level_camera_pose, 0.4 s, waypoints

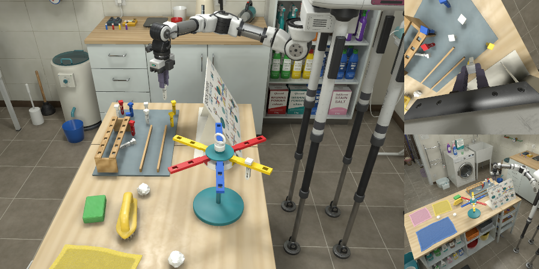R -167 679 1369, -1 100 1, 52 0 85, 19. Base. Camera 1741, 0 57 82, 100 1 0
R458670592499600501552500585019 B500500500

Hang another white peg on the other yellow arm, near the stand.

R476644573500600501563500578000
